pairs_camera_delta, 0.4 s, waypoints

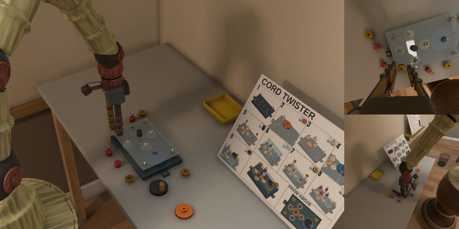R -176 38 1471, 1 77 64, 33 60 -73, 32. Base. Camera 1034, -1 -77 -64

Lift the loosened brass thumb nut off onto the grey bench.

position x=+0 y=-1 z=+0 rotation rx=+0.8 ry=+38.3 rz=+32.2 | base forward=+0 left=+0 turn_left=+0.0
